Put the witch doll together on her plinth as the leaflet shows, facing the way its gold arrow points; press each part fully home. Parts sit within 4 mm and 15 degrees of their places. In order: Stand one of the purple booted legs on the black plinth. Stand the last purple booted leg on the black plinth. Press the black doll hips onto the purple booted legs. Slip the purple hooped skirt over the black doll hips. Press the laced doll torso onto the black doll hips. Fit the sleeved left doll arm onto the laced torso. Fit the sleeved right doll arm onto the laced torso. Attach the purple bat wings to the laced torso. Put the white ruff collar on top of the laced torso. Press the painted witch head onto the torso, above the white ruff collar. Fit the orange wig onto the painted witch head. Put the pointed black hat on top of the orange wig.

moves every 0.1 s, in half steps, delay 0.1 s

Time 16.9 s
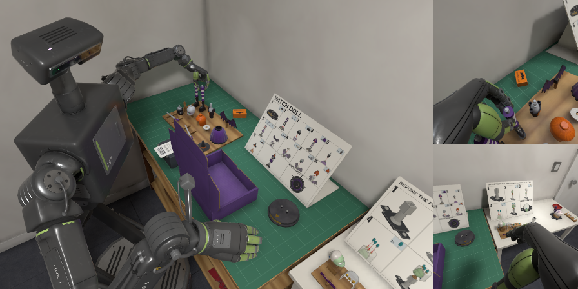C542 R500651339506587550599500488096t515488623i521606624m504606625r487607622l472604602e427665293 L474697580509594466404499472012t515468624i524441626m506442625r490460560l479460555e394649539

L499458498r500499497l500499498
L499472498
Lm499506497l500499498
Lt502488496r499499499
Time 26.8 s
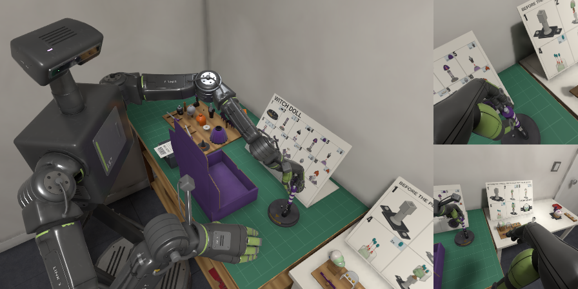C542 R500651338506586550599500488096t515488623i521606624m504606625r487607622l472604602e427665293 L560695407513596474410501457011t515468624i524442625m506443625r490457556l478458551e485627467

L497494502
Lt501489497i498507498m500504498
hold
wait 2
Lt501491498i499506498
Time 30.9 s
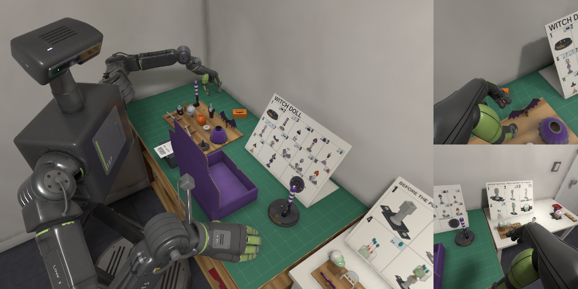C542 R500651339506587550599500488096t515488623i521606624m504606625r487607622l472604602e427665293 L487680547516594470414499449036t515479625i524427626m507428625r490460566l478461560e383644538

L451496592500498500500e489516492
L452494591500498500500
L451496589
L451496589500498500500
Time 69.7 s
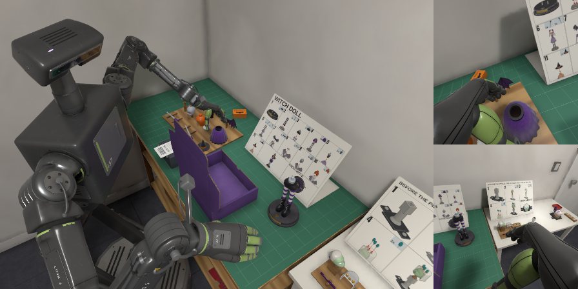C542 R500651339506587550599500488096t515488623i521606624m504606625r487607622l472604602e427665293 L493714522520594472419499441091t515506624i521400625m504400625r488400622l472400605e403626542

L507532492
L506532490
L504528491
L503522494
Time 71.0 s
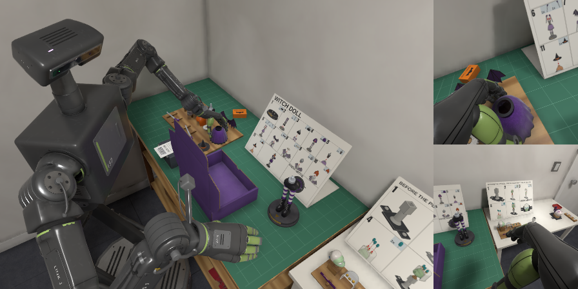C542 R501651339506587550599500488096t515488623i521606624m504606625r487607622l472604602e427665293 L495724520520594472419499441076t515498624i521407625m504406625r488405622l472403606e412630542

Lt500499500i501505500m500505500r500504500l500508501
Lt500496500i500502500m500501500r500507500l500501500
Lt500490500i500503500
Lt500487500i500504500m500501500
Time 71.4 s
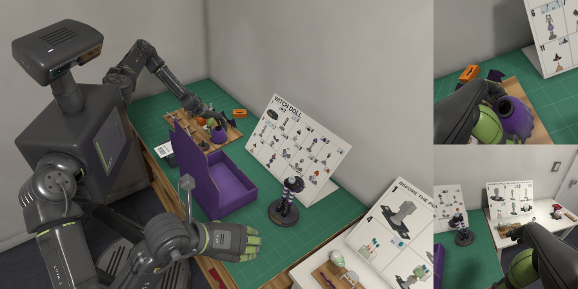C542 R501651339506587550599500488096t515488623i521606624m504606625r487607622l472604602e427665293 L495724520520594472419499441070t515496624i521412625m504410625r488411622l472414609e412630542

hold
Lt501489500i500507501m500505500r500502500l500501500
L497494499
L497482499
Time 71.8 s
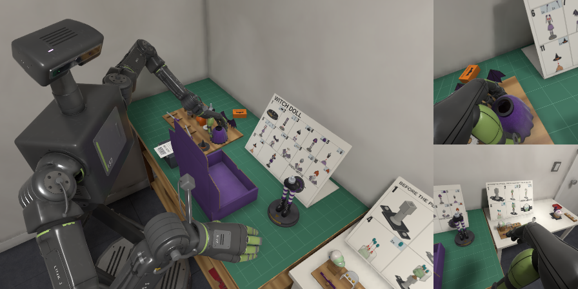C542 R501651339506587550599500488096t515488623i521606624m504606625r487607622l472604602e427665293 L495724520520594472419499441069t515493624i521410625m504409625r488415622l472414609e412630542

L499466498
L497458499
L497460499
L497474499
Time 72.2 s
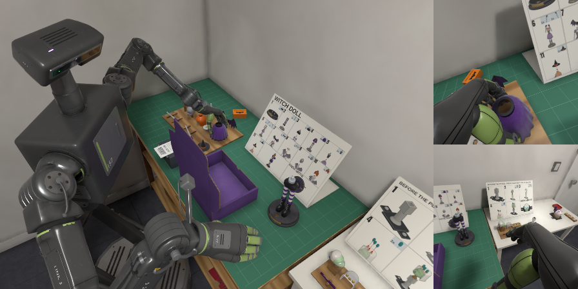C542 R500651339506587550599500488096t515488623i521606624m504606625r487607622l472604602e427665293 L495717520520594472419499441068t515493624i521411626m504409625r488416622l472414609e408628543

hold
hold
hold
L509474483499502498500
L518448467499504498500
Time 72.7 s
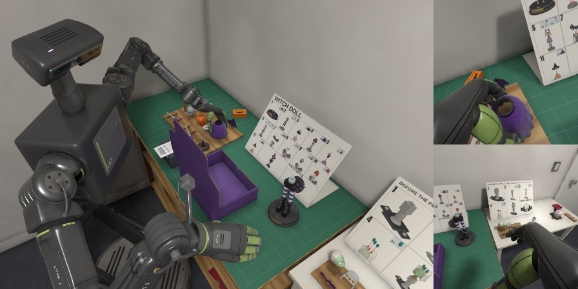C542 R501651339506587550599500488096t515488623i521606624m504606625r487607622l472604602e427665293 L495715520520594472419499441068t515493624i521411626m504409625r488416622l472414609e406627543

L525428454500506500500
L527418446500510500500
L530414442500510500500
L532414443500510500500
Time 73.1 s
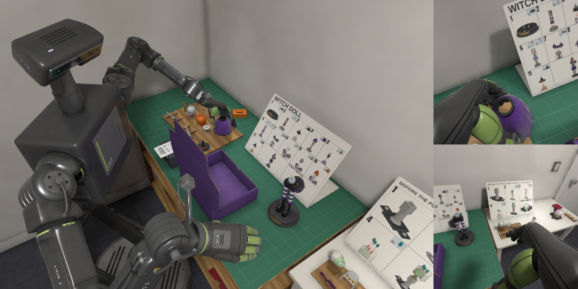C542 R500651339506587550599500488096t515488623i521606624m504606625r487607622l472604602e427665293 L500701511519594470416499445068t515493624i521411626m504409625r488416622l472414609e407627543

L534414442499510498500
L533416440499510498500
L535422435500510500500
L538428428500512500500
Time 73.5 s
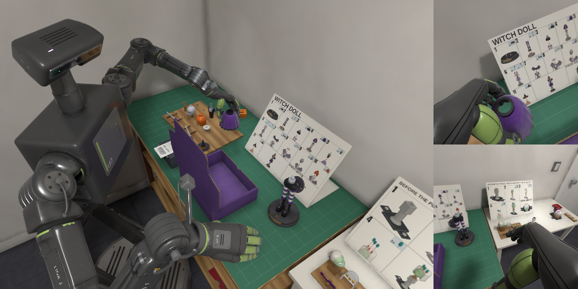C542 R501651339506587550599500488096t515488623i521606624m504606625r487607622l472604602e427665293 L508683498517594469413500451068t515493624i521411626m504409625r488416622l472414609e413628542

L542438424499512498500e578496484
Re500500504 L546450419499510498500e586490477
L548460414499510498500e593492469
L549472411500510500500e593496462
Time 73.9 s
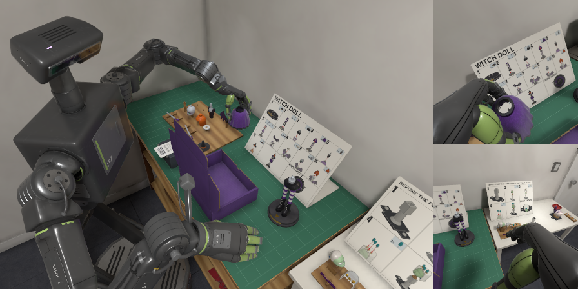C542 R501650339506587550599499488096t515488623i521606624m504606625r487607622l472604602e427665293 L517669481514593467409500459068t515493624i521411626m504409625r488416622l472414609e430627539

L549482408499510498500e593494453
L551490407499510498500e586492449
L551496407499510498500
L549498408499510498500
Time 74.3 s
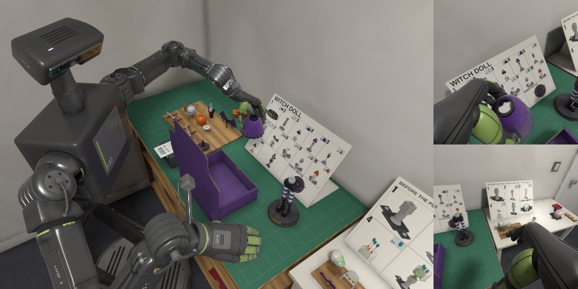C542 R501651339506587550599500488096t515488623i521606624m504606625r487607622l472604602e427666293 L529665461512593466406500467068t515493624i521411626m504409625r488416622l472414609e451626529

L549498408500510500500
L550498410500510500500
L549498408499508498500
L549498408499508498500e557494418
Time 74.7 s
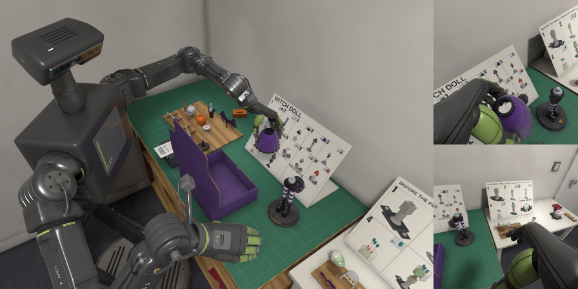C542 R501651339506587550599500488096t515488623i521606624m504606625r487607622l472604602e427666293 L541665441509594466403499474068t515493624i521411626m504409625r488416622l472414609e467626514

L552496409499510498500
L550496410499510498500
L547504416499508498500
L541514429499506498500
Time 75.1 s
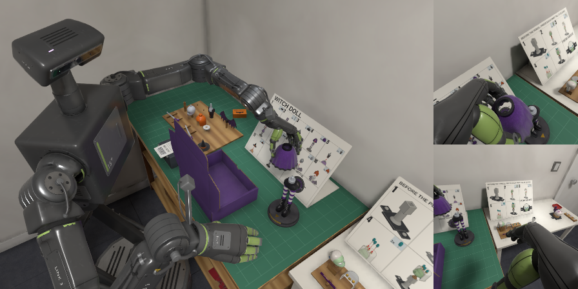C542 R500651338506587550599500488096t515488623i521606624m504606625r487607622l472604602e427666293 L552665420506593465402500481068t515493624i521411626m504409625r488416622l472414609e479626495

L522532458499504498500
L505548488
L498554505e501522497
L498554505
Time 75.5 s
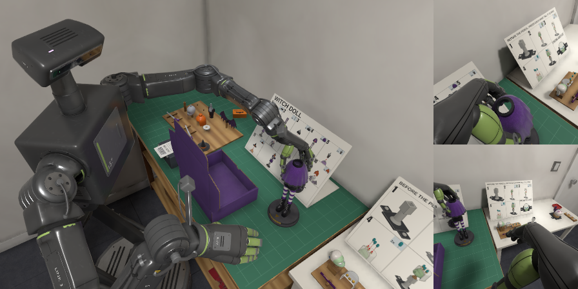C542 R501651338506586550599500488096t515488623i521606624m504606625r487607622l472604602e427666293 L558672409505593465401500485068t515493624i521411626m504409625r488416622l472414609e483630484

L497552504
L497546502
L498526501
hold
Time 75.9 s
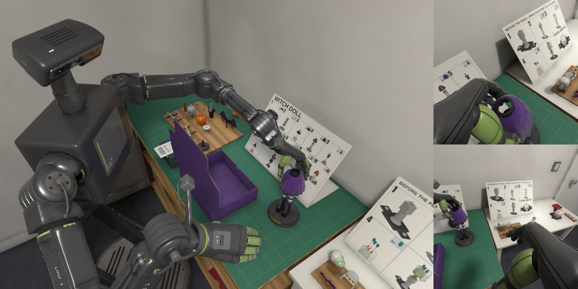C542 R500651338506587550599500488096t515488623i521606624m504606625r487607622l472604602e427666293 L558684410506593464401500485068t515493624i521411626m504409625r488416622l472414609e483635484

hold
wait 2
L497498504
L498498505
hold
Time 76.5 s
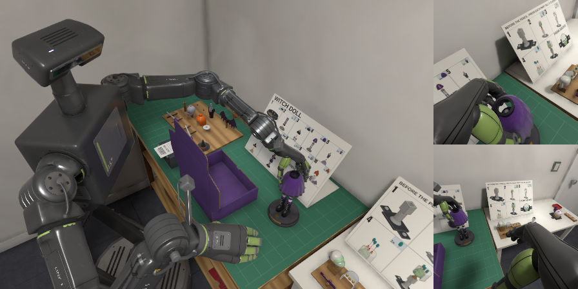C542 R500651338506587550599500488096t515488623i521606624m504606625r487607622l472604602e427666293 L558685410506593464401500484068t515493624i521411626m504409625r488416622l472414609e483635484

L497496504
hold
hold
L497504502
L494508501
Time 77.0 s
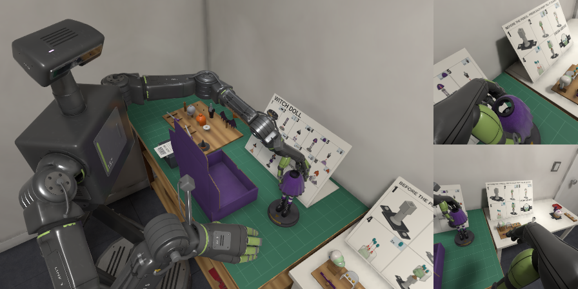C542 R500651338506586550599500488096t515488623i521606624m504606625r487607622l472604602e427666293 L558685410506593464401500484068t515493624i521411626m504409625r488416622l472414609e482635484

L493512499
L494512501
L494512501
L494512501498500501500
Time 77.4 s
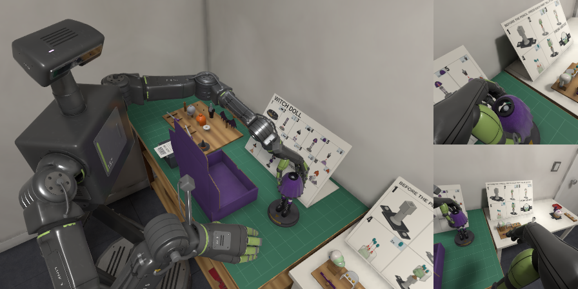C542 R500651338506586550599500488096t515488623i521606624m504606625r487607622l472604602e427666293 L558688410506593464401500484068t515493624i521411626m504409625r488416622l472414609e482637484

L496512500
L498512501
hold
hold
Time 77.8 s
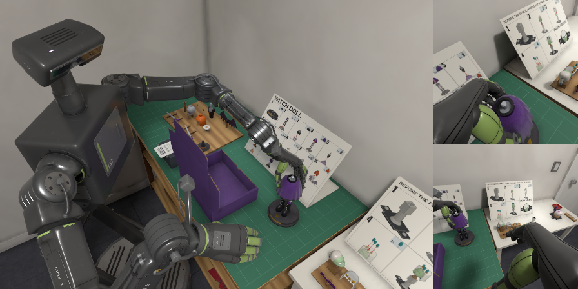C542 R500651338506587550599500488096t515488623i521606624m504606625r487607622l472604602e427666293 L557691410505593464401500484068t515493624i521411626m504409625r488416622l472414609e482639484

hold
L497502504
L497506504
L497506504
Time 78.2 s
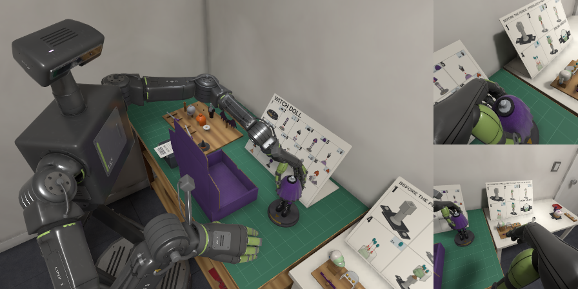C542 R500651338506586550599500488096t515488623i521606624m504606625r487607622l472604602e427666293 L557692410505593464401500484068t515493624i521411626m504409625r488416622l472414609e482639484

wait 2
L498500501t500494500i499503500m500502500
L498498501t499500500i499500500m500501500
Lt500502500i500498500m500498500r500498500l500498500
L497494502t500504500i501496500m500496500r500495500l500496500
L496478509t500511500i501491500m500491500r500486500l500489497
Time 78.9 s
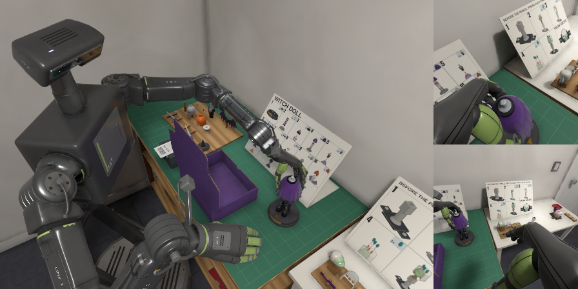C542 R501651338506587550599500488096t515488623i521606624m504606625r487607622l472604602e428666293 L557692410505593464401500484072t515495624i521409626m504408625r488415622l472413609e482639484

L497458515t500510500i500493500m500493500l500490497e500474512
L496444518t500505500i500497500m500498500
L495438519
L495444516
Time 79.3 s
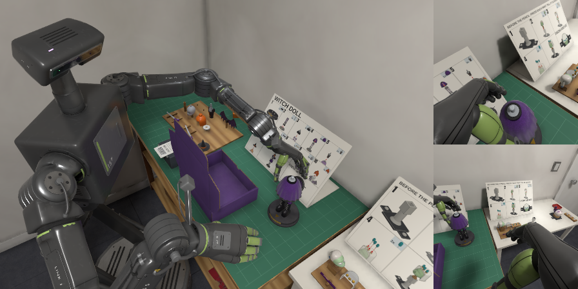C542 R500651338506586550599500488096t515488623i521606624m504606625r487607622l472604602e427666293 L557683413506593464401500484089t515505624i521402626m504401625r488402622l472403606e482635487

L497456515l500498499
L498474508
L497490504
hold
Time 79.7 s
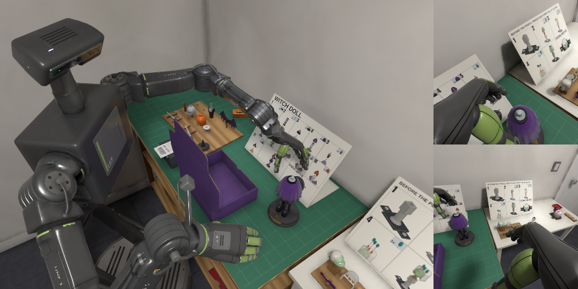C542 R500651338506587550599500488096t515488623i521606624m504606625r487607622l472604602e427666293 L556675415505593464401500484088t515504624i521402626m504402626r488402622l472403606e481631489

hold
Lm500501500
Lt500502500i498498500m500514498r500507500l500501500
Lt500505499i496495499m500541483r500535492l502519504
Lt500506499i495494498m501547464r501554469l505547493
Lt500506499i496495498m502535454r502546453l506555467
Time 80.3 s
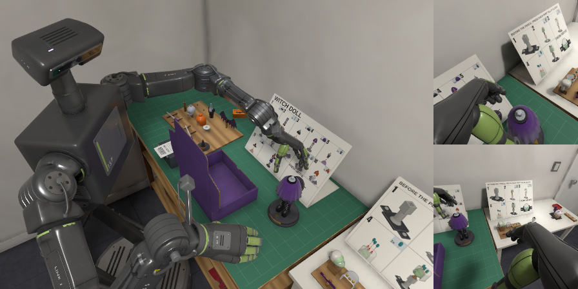C542 R500651338506586550599500488096t515488623i521606624m504606625r487607622l472604602e427666293 L556675415505593464401500484081t515507624i519399625m504422621r488415621l473409609e481631490

Lm502514468r502521456l504533453
Lr500504475l500509465
Lm500501496r501499491l500499487
Lr500499497l501500498
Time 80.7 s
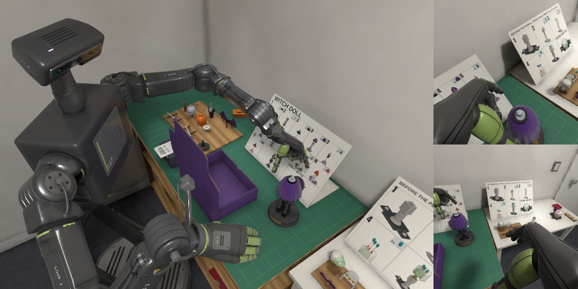C542 R500651338506587550599500488096t515488623i521606624m504606625r487607622l472604602e427666293 L556675415505593464401500484072t515512623i515394623m506456576r490460569l478462566e481631490

Lm500500499l501500498
hold
Lt500497501i500502501l500499497
L492500518500498500500t500483502i500518502
L486502545499492498500t500484501
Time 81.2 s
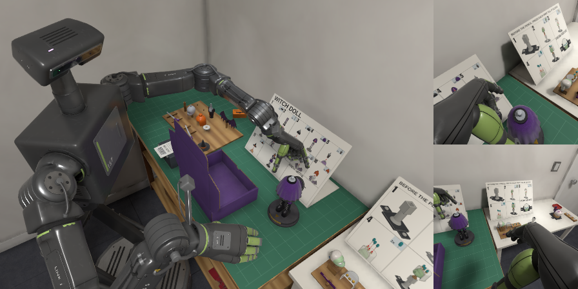C542 R500651338506586550599500488096t515488623i521606624m504606625r487607622l472604602e427666293 L556675415505593464401500484069t515511624i515396624m506456574r490459566l478461561e481631490

L478506572499488498500t500488500i500513500e475502558
L470510590497486499500t500491499i500510499e467500569
L469510600497484499500t500487500i500512500
L467510601497484499500t500486500i500513500
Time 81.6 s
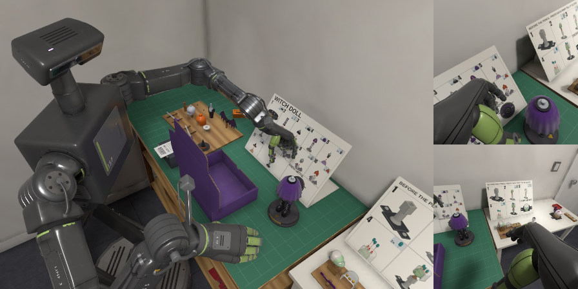C542 R500651338506586550599500488096t515488623i521606624m504606625r487607622l472604602e427665293 L552677431510592463403501475041t515492624i515417625m506456574r490459566l478461560e476631502

L468510598497482499500t500489500i500512500
L470510597499482498500t500491500i500507500
L470510597499484498500t500492500i500505500e445498558
L469510600497484499500t500501500i500502500e442494556
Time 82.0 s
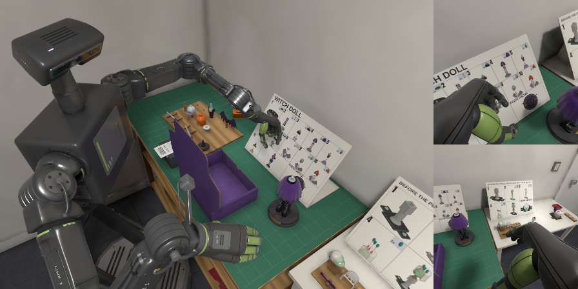C542 R500651339506587550599500488096t515488623i521606624m504606625r487607622l472604602e427666293 L545680453516592464407501462020t515478625i515430625m506456574r490459566l478461560e464633517

L469510600497484499500t500497499i500507499m500500498r500500499l501500498
L468510598499484498500t499500500i499500500m499500500r500501500l501500499
L468508598499482498500t500495499i500503499m500500499
L467512596497482499500t500498500i500499500m500500501r500500501
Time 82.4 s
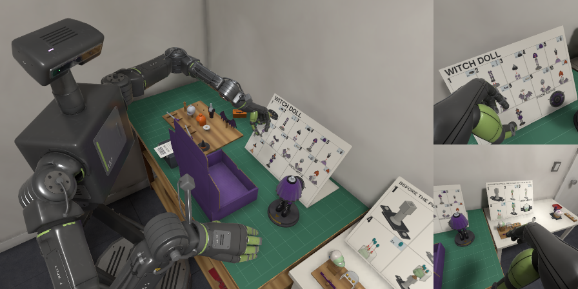C542 R500651339506587550599500488096t515488623i521606624m504606625r487607622l472604602e427666293 L539683475522591464413502451016t515476624i515433625m506457573r490460566l479461559e450633529

L463510594497484499500t500497500i500503500r500499500
L458510592499482498500t501494499i501507499m500500498r500500498l500500498
L455510592499482498500t500501500i500499500m500500501r501500500l500500501
L450510590499484498500t500501501m500500501r500500501l500500501
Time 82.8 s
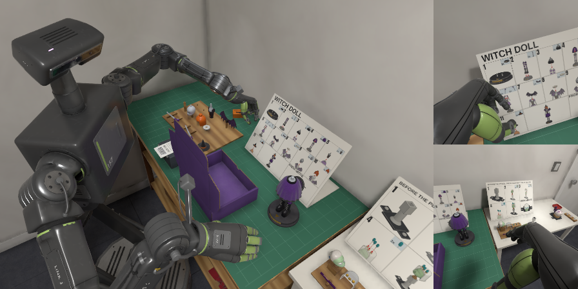C542 R500651339506587550599500488096t515488623i521606624m504606625r487607622l472604602e427666293 L530686496528590466421502439008t516471624i516438624m506457573r490460565l479461558e434632537

L446510588499484498500
L444510584497482499500
L438510583497482499500
L437510579499484498500
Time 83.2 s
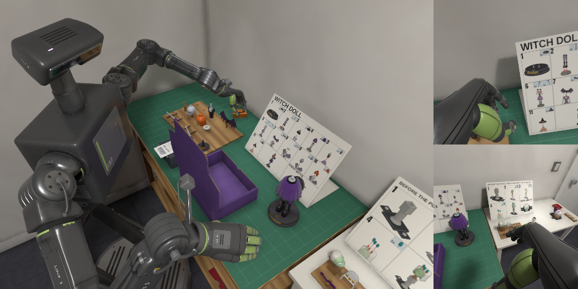C542 R500651339506587550599500488096t515488623i521606624m504606625r487607622l472604602e427666293 L519688516533589469429501429013t515473625i516433625m506457574r490460566l479461560e418629542

L434512578499484498500
L434510578497482499500e429486501
L434510578497482499500e432490497
L434510578499484498500
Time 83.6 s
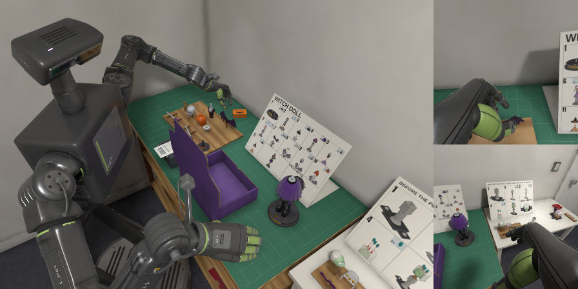C542 R500651339506587550599500488096t515488623i521606624m504606625r487607622l472604602e427666293 L505691534538588472439501421013t515473625i516433625m506457574r490460566l479461560e402625542

L432510579499482498500
L433510577497482499500
L435510576497484499500
L434510578499484498500
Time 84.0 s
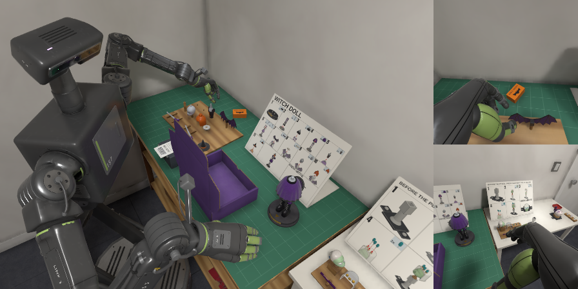C542 R500651339506587550599500488096t515488623i521606624m504606625r487607622l472604602e427665293 L490694552542587475450500413013t515473625i516433625m506457574r490460566l479461560e389621540

L440516573499484498500
L448526563499484498500
L471536542499488498500
L497544515
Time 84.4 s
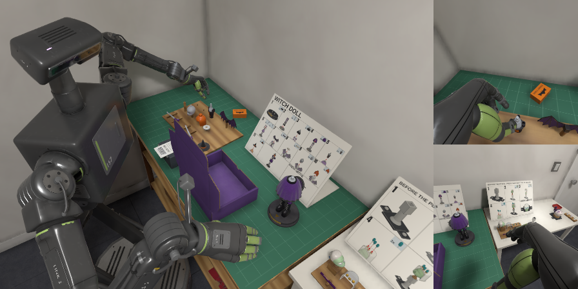C542 R500651339506587550599500488096t515488623i521606624m504606625r487607622l472604602e427665293 L478699567546586480461499408013t515473625i516433625m506457574r490460566l479461560e382620538

L511534499
hold
hold
L498496497
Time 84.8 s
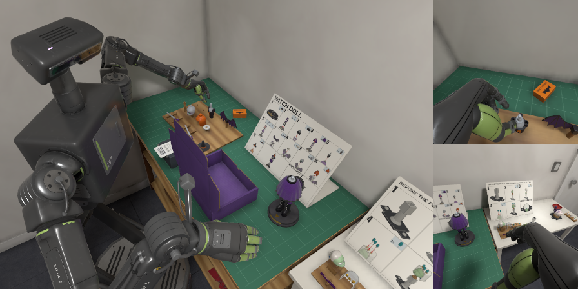C542 R501651339506587550599500488096t515488623i521606624m504606625r487607622l472604602e427665293 L480705568547586480462499408013t515473625i516433625m506457574r490460566l479461560e384625539

hold
L503506496
L510518494500502500500
L516528491500504500500
